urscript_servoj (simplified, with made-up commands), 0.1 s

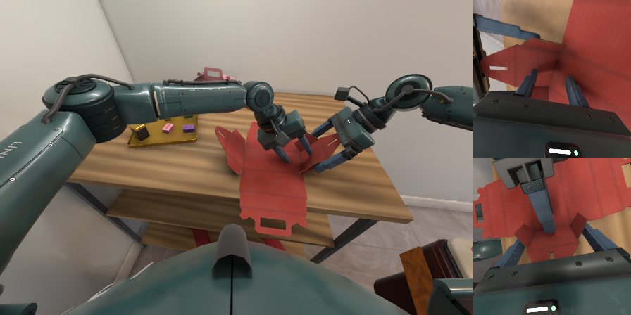R joints 103 69 -106 108 -60 60 -51, 442 -223 851, 9 56 -82, 99 -15 1, 110. L joints 91 4 -96 77 112 -50 57, 447 -178 835, -9 -61 -79, 11 78 -62, 55. Torso joints 247. Base. Head -1 46. Camera 110 -1 1176, 69 -1 -72, -2 -100 0
right: servoj([1.8049, 1.2012, -1.8562, 1.8891, -1.0517, 1.0558, -0.8936])
right: rq_move(0)
left: servoj([1.5946, 0.0665, -1.6820, 1.3508, 1.9579, -0.8786, 0.9978])
left: rq_move(128)
set_torso([0.247])
set_base([0.000, 0.000, 0.0000])
set_head([-0.0193, 0.8046])

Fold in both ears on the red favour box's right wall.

right: servoj([1.7923, 1.2283, -1.8547, 1.8777, -1.0481, 1.0692, -0.9321])
right: rq_move(1)
left: servoj([1.5917, 0.0658, -1.6813, 1.3499, 1.9589, -0.8780, 0.9931])
set_head([-0.0191, 0.8036])
